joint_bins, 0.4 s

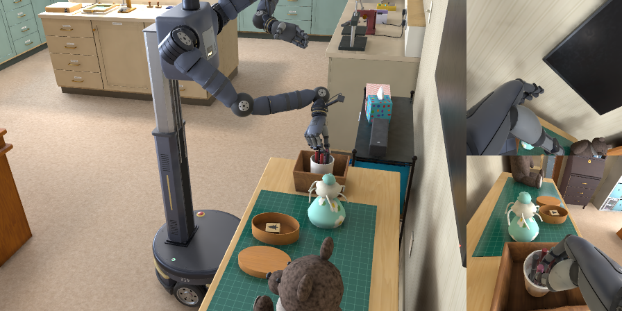R joints 45 -3 -30 54 -25 -107 140, 643 -202 995, 40 -18 -90, -41 -91 0, 0, tips 15 36 125, 16 59 127, 6 44 75, -10 40 66, -22 39 60. L joints 125 31 -117 135 12 -57 -156, 473 -61 1388, 28 -95 -13, -95 -30 10, 96, tips 15 12 123, 21 -106 124, 4 -106 125, -13 -107 122, -28 -104 102. Torso joints 878. Camera 810 -1808 1909, -28 82 -50, 95 30 -4

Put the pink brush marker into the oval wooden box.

133 135 117 141 141 114 127 0 129 132 127 128 124 126 128 128 124 128 128 124 128 128 125 128 128 128 128 128 127 128 255 128 128 128 128 128 128 128 128 128 128 128 128 128 128 128 129
